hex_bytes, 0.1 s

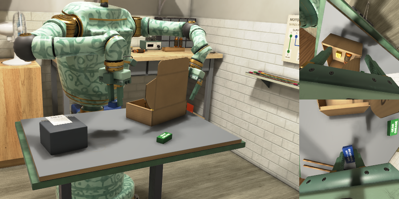R -109 328 1107, 5 100 4, 83 -2 -56, 28. L 156 350 1359, -38 90 -22, 73 15 -67, 103. Base. Camera 453, 1 27 96, 100 -4 0

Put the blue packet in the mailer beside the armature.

9167EF80F7F580584CC728008008008008008000FD800800800
